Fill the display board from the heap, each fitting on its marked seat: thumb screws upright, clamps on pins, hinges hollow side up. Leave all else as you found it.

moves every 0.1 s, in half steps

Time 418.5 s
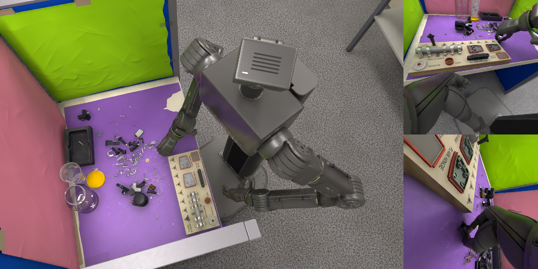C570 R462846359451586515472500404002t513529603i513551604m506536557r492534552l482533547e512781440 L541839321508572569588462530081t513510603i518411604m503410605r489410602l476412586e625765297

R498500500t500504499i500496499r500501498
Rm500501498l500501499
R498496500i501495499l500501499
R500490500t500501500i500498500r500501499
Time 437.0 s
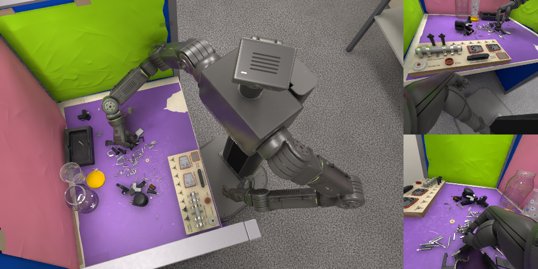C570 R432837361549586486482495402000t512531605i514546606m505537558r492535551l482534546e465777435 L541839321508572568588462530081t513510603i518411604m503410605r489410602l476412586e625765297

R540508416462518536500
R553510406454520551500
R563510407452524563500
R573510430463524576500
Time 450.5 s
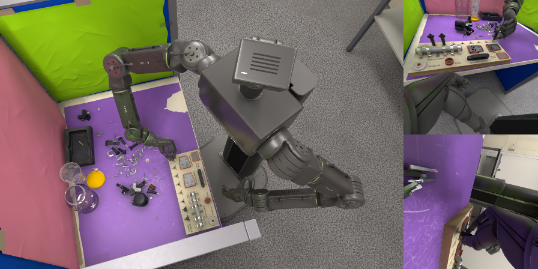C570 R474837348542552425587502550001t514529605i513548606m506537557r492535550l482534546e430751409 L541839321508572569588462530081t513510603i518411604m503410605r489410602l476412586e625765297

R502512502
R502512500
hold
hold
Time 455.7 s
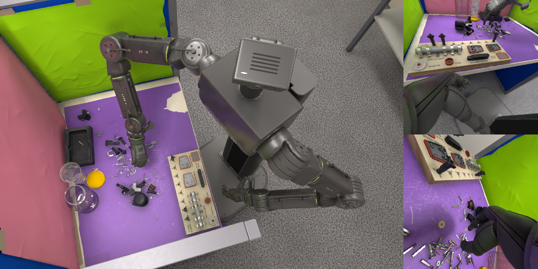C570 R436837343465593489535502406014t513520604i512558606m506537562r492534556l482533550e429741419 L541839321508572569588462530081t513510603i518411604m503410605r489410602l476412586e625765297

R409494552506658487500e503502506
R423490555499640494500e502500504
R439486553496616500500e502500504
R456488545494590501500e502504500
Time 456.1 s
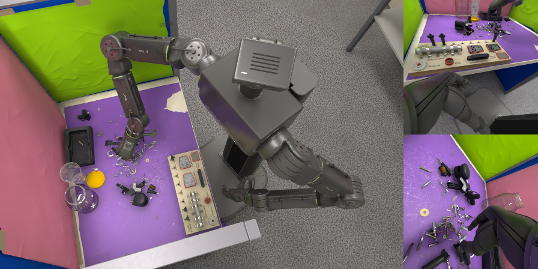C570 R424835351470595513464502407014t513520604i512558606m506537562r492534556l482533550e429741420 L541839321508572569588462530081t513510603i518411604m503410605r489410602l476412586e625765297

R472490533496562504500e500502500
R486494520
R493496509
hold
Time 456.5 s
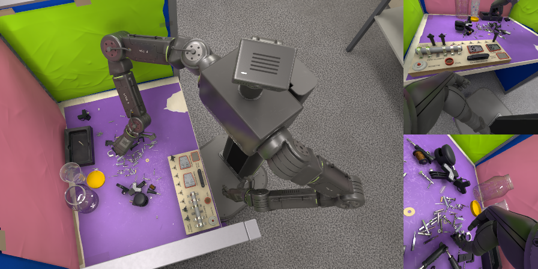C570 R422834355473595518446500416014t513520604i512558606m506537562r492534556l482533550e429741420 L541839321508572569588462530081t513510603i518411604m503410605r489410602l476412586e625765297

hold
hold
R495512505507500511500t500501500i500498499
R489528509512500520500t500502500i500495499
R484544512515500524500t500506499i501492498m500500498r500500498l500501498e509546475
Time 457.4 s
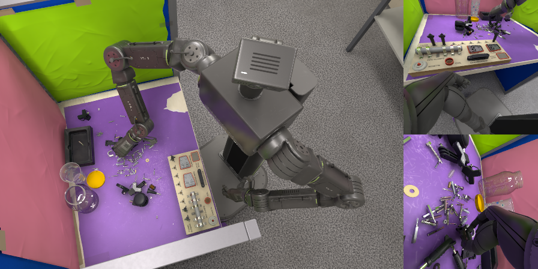C570 R418843357460588526446500416011t513523604i513555605m505537563r492533556l483533550e431749415 L541839321508572569588462530081t513510603i518411604m503410605r489410602l476412586e625765297

hold
R502508500i500502501
hold
hold
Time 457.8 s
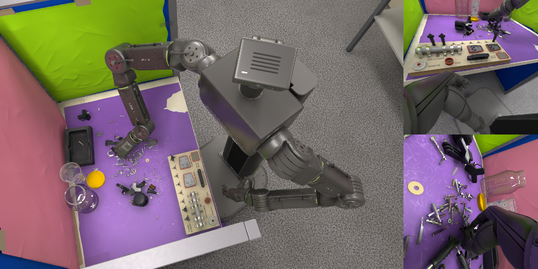C570 R418845357459587527446500416012t512522604i513556605m505537563r492534556l482533550e431751413 L541839321508572569588462530081t513510603i518411604m503410605r489410602l476412586e625765297

hold
hold
Rt500502500i500497500
Rt500504500i500495500
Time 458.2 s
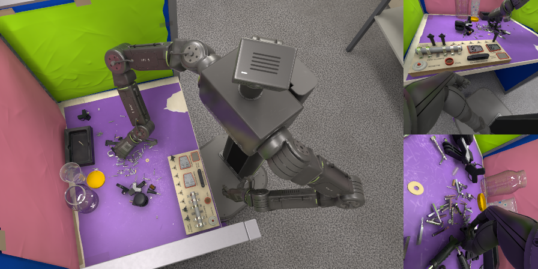C570 R418845357459587527446500416011t512522604i513556605m505537563r492534556l482533550e431751413 L541839321508572569588462530081t513510603i518411604m503410605r489410602l476412586e625765297

Ri500495500
Rt500504500i500494500
Rt500503500i501494500
Rt500503500i501494500
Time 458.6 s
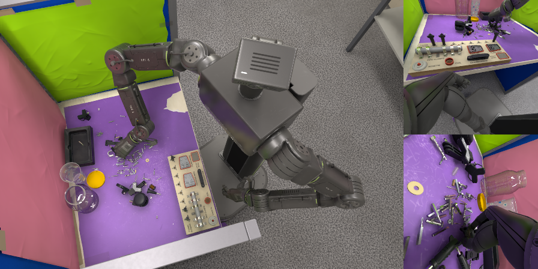C570 R418845357459587527446500416004t513527604i513550606m505537563r492534556l482533550e431751413 L541839321508572569588462530081t513510603i518411604m503410605r489410602l476412586e625765297

Rt500499500i500497499
Rt501504499i501494498m500500499r500500499l500500499
Rt501507498i501493497m501500497r500500497l501500498
Rt501509498
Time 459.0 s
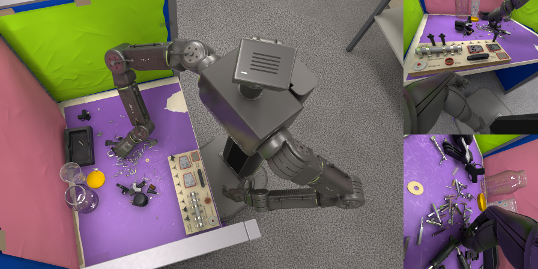C570 R418845357459587527446500416003t513526604i514547605m505537562r492534555l482533549e431751413 L541839321508572569588462530081t513510603i518411604m503410605r489410602l476412586e625765297

Rm500500497l501500498
Rm500500497r500500498l500500498
Rt500507498r500500498l500500498
Rm500500497r500500498l500500498
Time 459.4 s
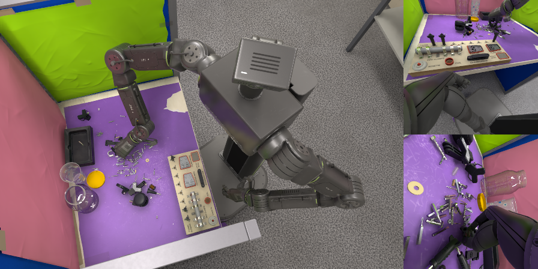C570 R418845357459587527446500416002t513528604i513548605m505537558r492534551l482533546e431751413 L541839321508572569588462530081t513510603i518411604m503410605r489410602l476412586e625765297

hold
R502494502m500500498r500501498l500501499
R502488502
R502478500
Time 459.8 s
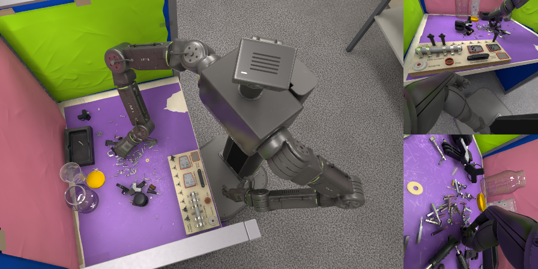C570 R418844357459587527446500416002t513528604i513548605m505537556r492535550l482534545e431751414 L541839321508572569588462530081t513510603i518411604m503410605r489410602l476412586e625765297

R502470500
R500464500
R500462502
R500470500
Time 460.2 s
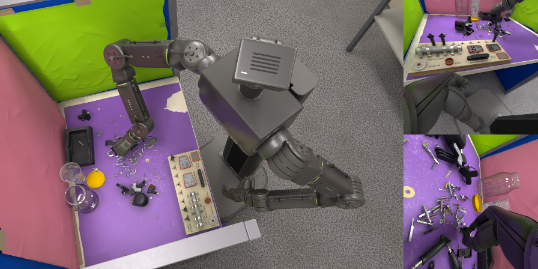C570 R418839357459587527446500416002t513528604i513548605m505537556r492535549l482534545e430748416 L541839321508572569588462530081t513510603i518411604m503410605r489410602l476412586e625765297

hold
hold
hold
hold
hold
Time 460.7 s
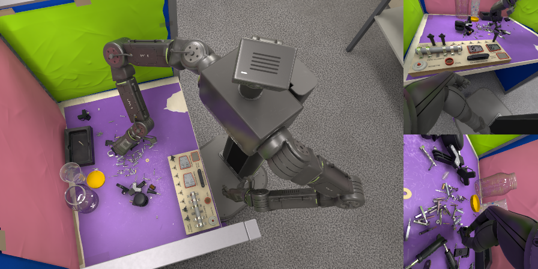C570 R418838357459587527446500416002t513528604i513548605m505537556r492535549l482534545e430747417 L541839321508572569588462530081t513510603i518411604m503410605r489410602l476412586e625765297

R517494496501490490500
R531492492503480476500
R552486484507468461500e489460509
R567484480508460447500e489456511
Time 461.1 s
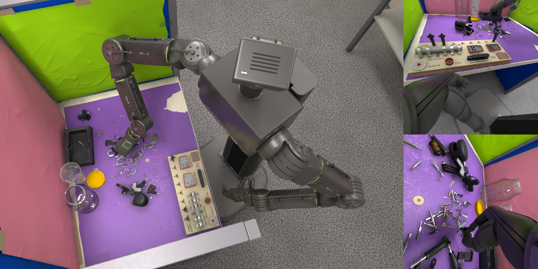C570 R423837355467591525456508411002t513528604i513548605m505537556r492535549l482534545e430744418 L541839321508572569588462530081t513510603i518411604m503410605r489410602l476412586e625765297

R582480471512450435500e484450500
R593478467513444427500e483456488
R599476463511440423500e480458467
R599474461509440423500e476462445
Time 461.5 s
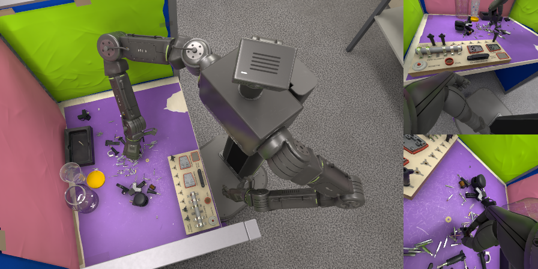C570 R438835351496596527490527404002t513528604i513548605m505537556r492535549l482534545e427738417 L541839321508572569588462530081t513510603i518411604m503410605r489410602l476412586e625765297

R597474459509442423500e478476431
R591476458509444425500e486504432
R594476455509444423500e496534433
R602476456509440421500e506562428
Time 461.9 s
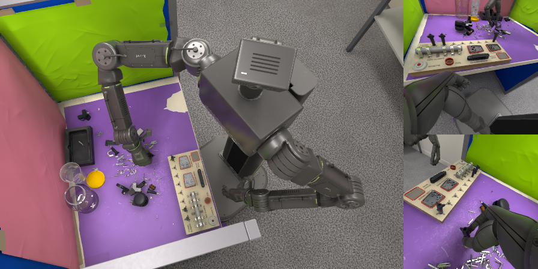C570 R453832346523590537529529409002t513528604i513548605m505537556r492535549l482534545e425737407 L541839321508572569588462530081t513510603i518411604m503410605r489410602l476412586e625765297

R606476454508440418500e514576417
R608478456508440418500
R599482459507446424500
R589488464508452432500e536572396
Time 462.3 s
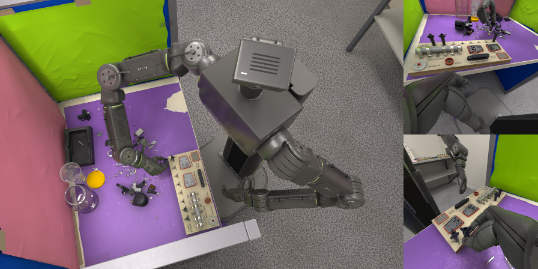C570 R469828339544574552565514425002t513528604i513548605m505537556r492535549l482534545e427748394 L541839321508572569588462530081t513510603i518411604m503410605r489410602l476412586e625765297

R570502474506462448500e537560410
R548518484504474464500e535548428
R527522491502486480500
hold
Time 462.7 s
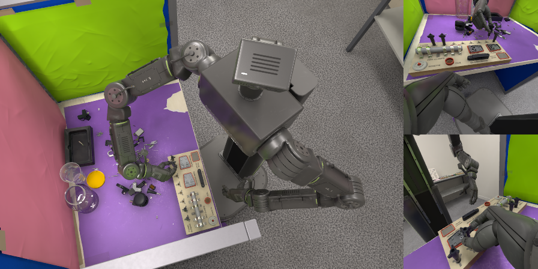C570 R476830337549563560576502436002t513528604i513548605m505537556r492535549l482534545e432757381 L541839321508572569588462530081t513510603i518411604m503410605r489410602l476412586e625765297

hold
hold
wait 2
R502502500
R502506500498500504500
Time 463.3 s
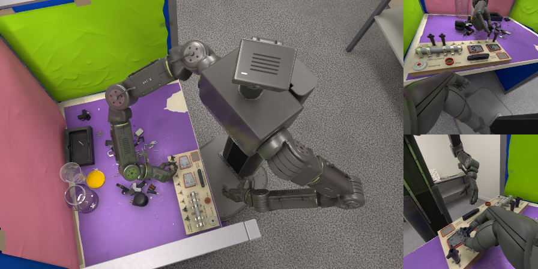C570 R477831337549563560577501436002t513528604i513548605m505537556r492535549l482534545e433758380 L541839321508572569588462530081t513510603i518411604m503410605r489410602l476412586e625765297

R502510500
hold
R500508502
R500506502
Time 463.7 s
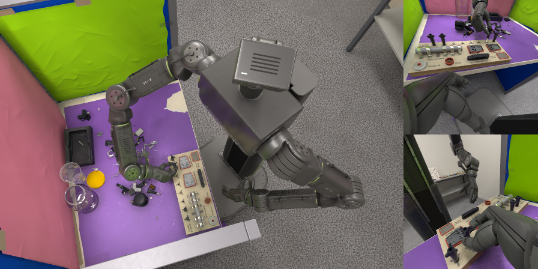C570 R477832336548564560577502436002t513528604i513548605m505537556r492535549l482534545e434758380 L541839321508572569588462530081t513510603i518411604m503410605r489410602l476412586e625765297

R500508502
hold
R502508500
R502508500
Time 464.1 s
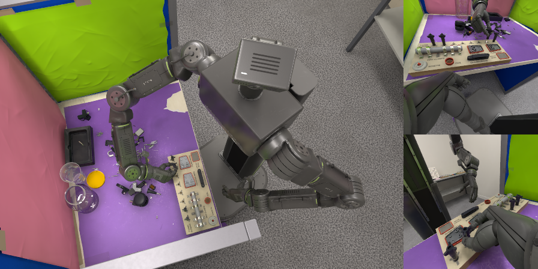C570 R477833336548564560577502436002t513528604i513548605m505537556r492535549l482534545e434759380 L541839321508572569588462530081t513510603i518411604m503410605r489410602l476412586e625765297

R502510502
R500512502
R500512502
R500512502
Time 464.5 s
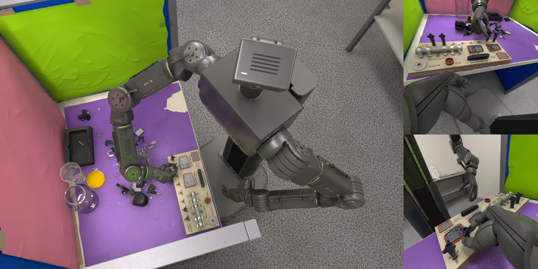C570 R477835336548564560577502436002t513528604i513548605m505537556r492535549l482534545e435760379 L541839321508572569588462530081t513510603i518411604m503410605r489410602l476412586e625765297

R502512500
R502512502
hold
R502504502
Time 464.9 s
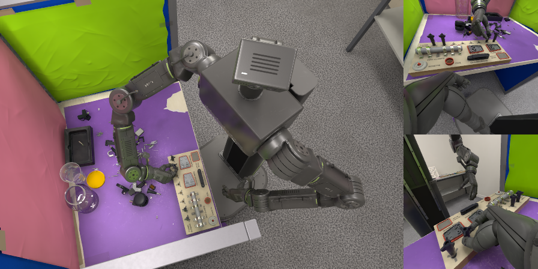C570 R477837337548564560577502436002t513528604i513548605m505537556r492535549l482534545e436761379 L541839321508572569588462530081t513510603i518411604m503410605r489410602l476412586e625765297

hold
hold
Ri501495499m500500499l500500499
Rt500503499i500498499
Rt500499500i500500499m500500501l500500501
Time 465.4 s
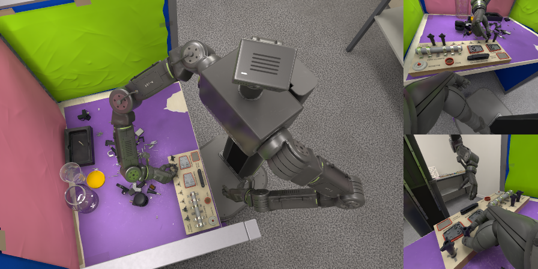C570 R477837336548564560577502436002t513528604i513548606m505537555r492535549l482534544e436761379 L541839321508572569588462530081t513510603i518411604m503410605r489410602l476412586e625765297

Ri500501500m500500501l500500501
Rt500498500i500502500
Rt500498500i500502500
Rt500496500i499504500
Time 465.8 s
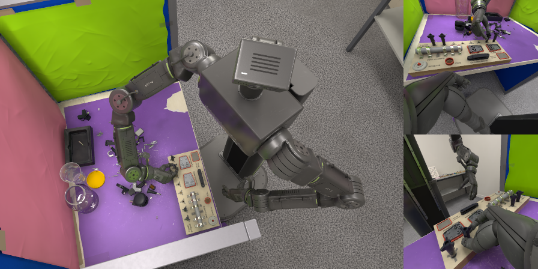C570 R477837336548564560577502436005t513525604i513550605m505537556r492535549l482534545e436761379 L541839321508572569588462530081t513510603i518411604m503410605r489410602l476412586e625765297

Rt500495500i499508500m500500502r500500502l500500501
Rr500500503
hold
Rm500500502r499500503l500500501
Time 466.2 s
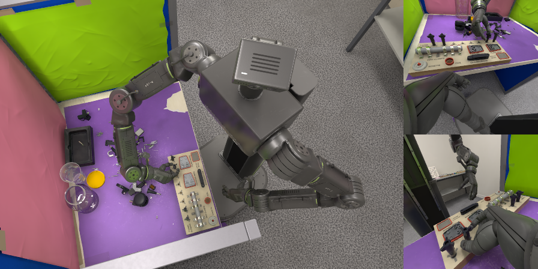C570 R477837336548564560577502436014t513521604i513558605m506537558r492535552l482534546e436761379 L541839321508572569588462530081t513510603i518411604m503410605r489410602l476412586e625765297

Rl500500501
Rm500500502r500500502l500500501
Rm500500502l500500501
Rr500500501l500500501
Rm500500502l500500501
Rr500499501l501499502
Rl501499502
hold
R491494491498504504500
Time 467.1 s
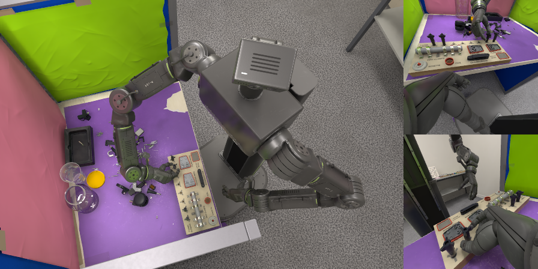C570 R477837336548564560577502436014t513520604i512558605m506537562r492534555l482533550e436761379 L541839321508572569588462530081t513510603i518411604m503410605r489410602l476412586e625765297

R480484478493508507500
R467464470496516514500
R461442471505522523500e462440516
R454428480518530538500e449410520
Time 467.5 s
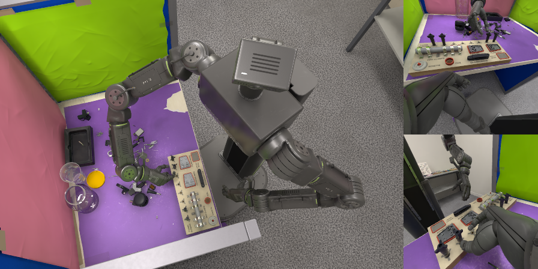C570 R472832332548568556571508430014t513520604i512558605m506537562r492534555l482533550e433758380 L541839321508572569588462530081t513510603i518411604m503410605r489410602l476412586e625765297

R447426490530536554500e446382514
R437430501532544568500e450370514
R428438512531548576500e460368515
R419450523525550579500e470386531
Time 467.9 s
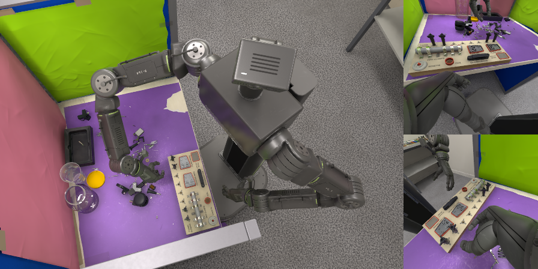C570 R461822332535573558545542421014t513520604i512558605m506537562r492534555l482533550e425739382 L541839321508572569588462530081t513510603i518411604m503410605r489410602l476412586e625765297

R411460534517552581500e478410552
R402476543509552582500e484438569
R395488550498554582500e492472586
R387506557488556583500e499494597
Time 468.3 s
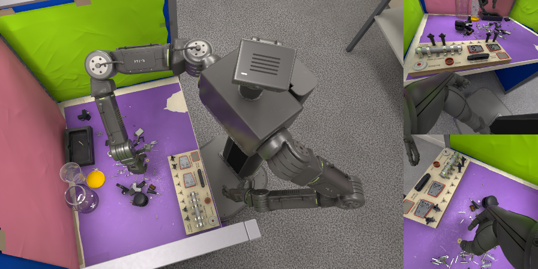C570 R446819339517582555501556417014t513520604i512558605m506537562r492534555l482533550e422728392 L541839321508572569588462530081t513510603i518411604m503410605r489410602l476412586e625765297

R382520563478556582500e506512603
R382536565469556577500
R383548567464556570500
R392556562459552562500
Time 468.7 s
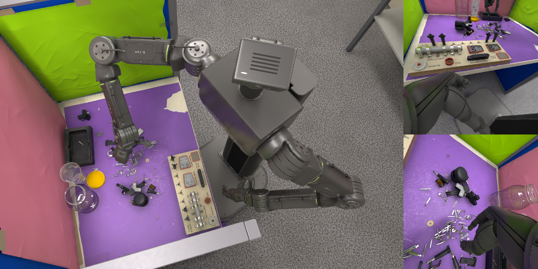C570 R427824347496592539457534417014t513520604i512558605m506537562r492534555l482533550e424730407 L541839321508572569588462530081t513510603i518411604m503410605r489410602l476412586e625765297

R403560557459548554500
R419556551463540544500
R437550543468534534500
R456538531475522523500
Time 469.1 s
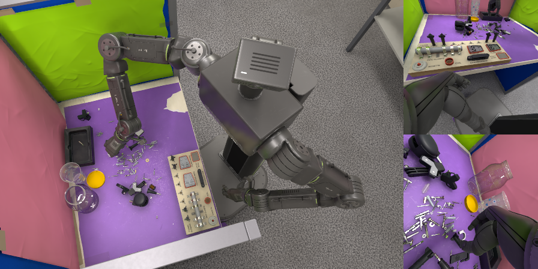C570 R414833354482596523435506424014t513520604i512558605m506537562r492534555l482533550e428739418 L541839321508572569588462530081t513510603i518411604m503410605r489410602l476412586e625765297

hold
R489512511493506507500
hold
hold
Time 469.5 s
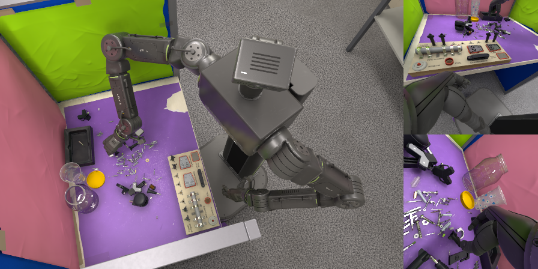C570 R412835355479596519432500427014t513520604i512558605m506537562r492534555l482533550e429742420 L541839321508572569588462530081t513510603i518411604m503410605r489410602l476412586e625765297

hold
R495514507504504502500t500501500i500499500
R489528511505506505500t500502500i500498500e498514482
R486544514507506507500t500507499i501493499m500500498r500500498l500500498e497522471
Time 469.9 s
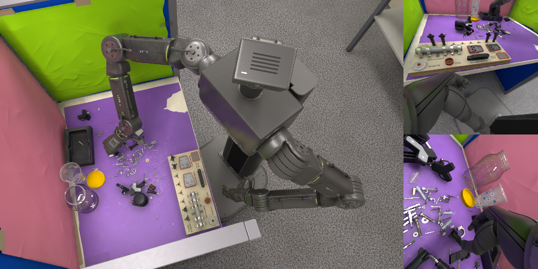C570 R411837356478595521431500428013t513522604i513557605m506537562r492534555l482533550e429743419 L541839321508572569588462530081t513510603i518411604m503410605r489410602l476412586e625765297

R486550512507506507500t500501500i500499500m500500501r500501500l500499500
R491550509505504507500t500505499i500495499m499500500r500500499l500500499
R495540505t500498501i500502501m500500501r500500501l500500501
R500528504m500500501
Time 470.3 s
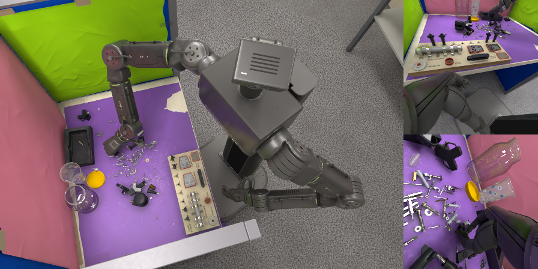C570 R409845358476594525429500430008t513525604i513554605m505537562r492534555l482533549e429747415 L541839321508572569588462530081t513510603i518411604m503410605r489410602l476412586e625765297

hold
Rt500499500
hold
hold
Rt500505500i500494500
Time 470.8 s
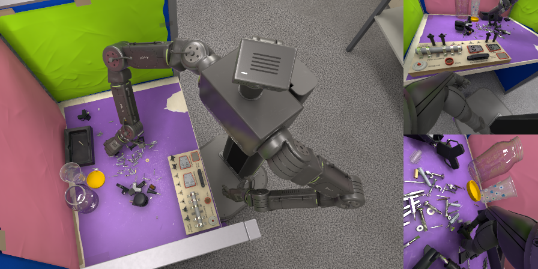C570 R409846358475594524429500430010t513523605i513555606m506537563r492534555l482533550e430748414 L541839321508572569588462530081t513510603i518411604m503410605r489410602l476412586e625765297

hold
R500500502t500505500i500493500
Rt500505500i501491499
Rt500505500i501491499
